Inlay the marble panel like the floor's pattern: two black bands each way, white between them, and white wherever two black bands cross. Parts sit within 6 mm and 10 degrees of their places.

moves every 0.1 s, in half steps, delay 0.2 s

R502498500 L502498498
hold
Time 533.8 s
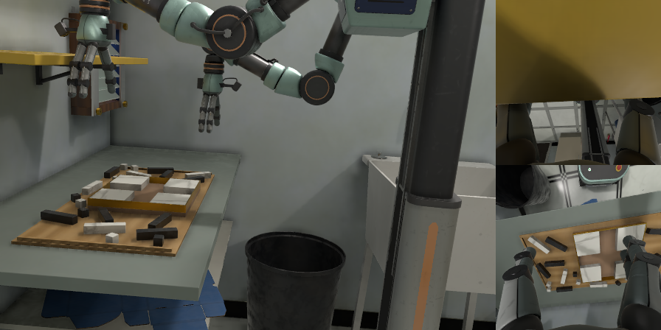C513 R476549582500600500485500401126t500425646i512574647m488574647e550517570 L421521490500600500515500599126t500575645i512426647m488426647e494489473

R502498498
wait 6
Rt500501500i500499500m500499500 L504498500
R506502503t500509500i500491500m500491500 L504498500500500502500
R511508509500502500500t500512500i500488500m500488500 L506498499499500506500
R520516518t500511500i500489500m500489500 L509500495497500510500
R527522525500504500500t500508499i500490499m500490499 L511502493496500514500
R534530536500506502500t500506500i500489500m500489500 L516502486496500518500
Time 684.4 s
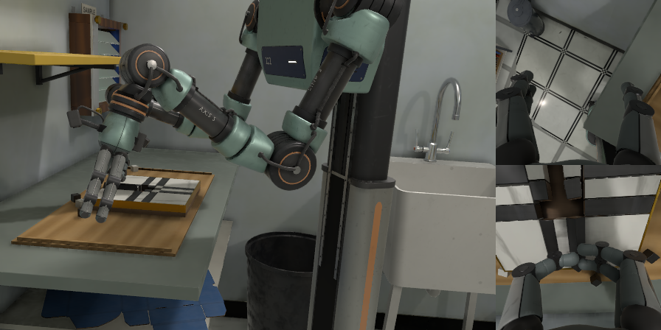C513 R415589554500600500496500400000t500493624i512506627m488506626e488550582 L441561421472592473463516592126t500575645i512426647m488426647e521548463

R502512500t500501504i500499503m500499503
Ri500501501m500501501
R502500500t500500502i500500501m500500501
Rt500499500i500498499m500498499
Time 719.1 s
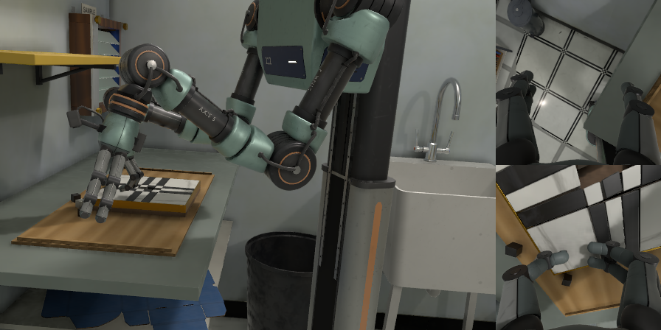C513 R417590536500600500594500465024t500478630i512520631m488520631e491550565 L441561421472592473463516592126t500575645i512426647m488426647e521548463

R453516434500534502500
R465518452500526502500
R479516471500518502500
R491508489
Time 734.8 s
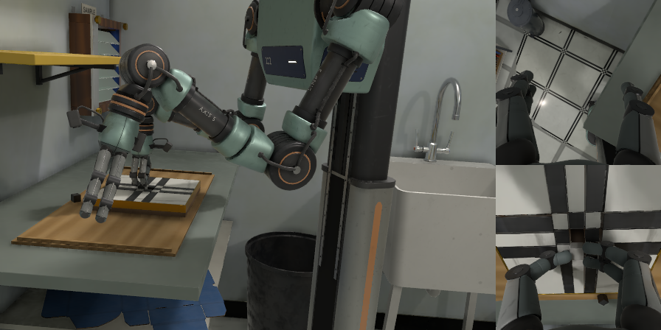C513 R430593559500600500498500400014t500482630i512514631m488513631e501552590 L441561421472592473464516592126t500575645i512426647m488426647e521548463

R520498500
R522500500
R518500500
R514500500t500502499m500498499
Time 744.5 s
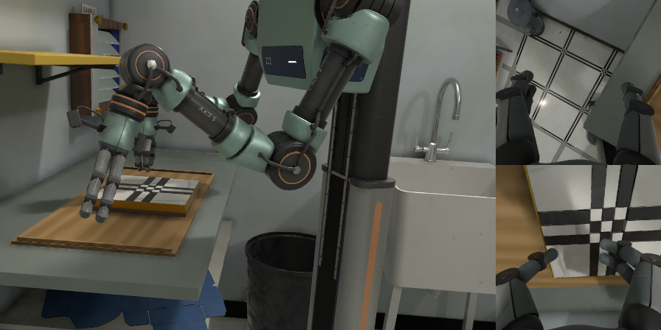C513 R431582573500600500496500400059t500462638i512538639m488538639e496542614 L441561421472592473463516592126t500575645i512426647m488426647e521548463

hold
hold
hold
hold
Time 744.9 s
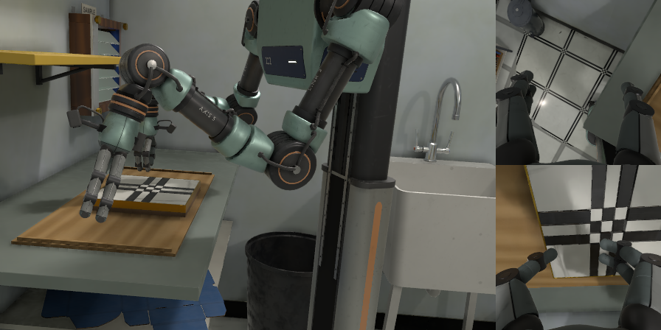C513 R431582573500600500496500400060t500461638i512538639m488538639e496542614 L441561421472592473463516592126t500575645i512426647m488426647e521548463

hold
hold
hold
hold
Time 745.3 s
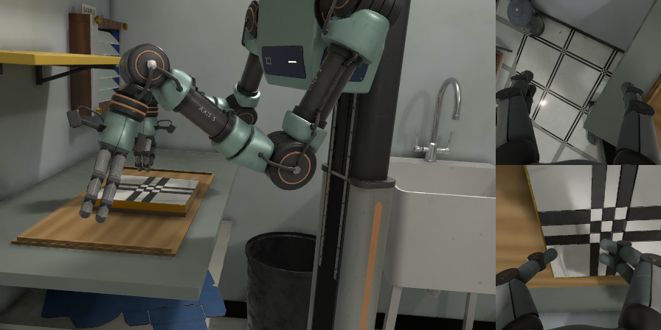C513 R430582573500600500496500400060t500461638i512538639m488538639e496542614 L441561421472592473463516592126t500575645i512426647m488426647e521548463

done
